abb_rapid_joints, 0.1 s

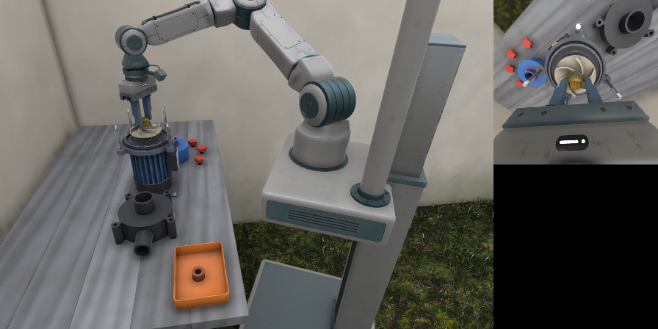R joints 42 59 77 97 -60 75 -128, 586 40 1005, 0 1 -100, 8 100 1, 36. Torso joints 561. Base. Camera 33 814 1401, 24 -82 -52, -96 -29 2
MoveAbsJ [41.9,59.3,77.3,97.0,-59.7,75.3,-127.9], vmax, fine, tool0;
g_MoveTo 35.6;
Set_torso [560.8];
Set_base [0.0,0.0,0.0];

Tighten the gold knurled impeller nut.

MoveAbsJ [42.7,62.7,80.8,97.3,-63.4,78.1,-153.4], vmax, fine, tool0;
Set_torso [561.9];
